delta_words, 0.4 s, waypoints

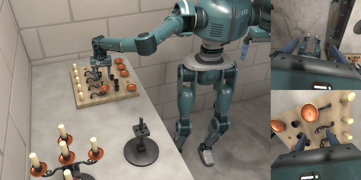R -200 803 1117, -4 100 -1, -98 -4 -19, 66. L 477 523 849, 0 100 0, -99 0 -10, 110. Base. Camera 1780, -1 63 78, 100 2 0

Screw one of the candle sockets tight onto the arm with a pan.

R left 32 down 11 away 110 cw 8 tipright 2 L right 0
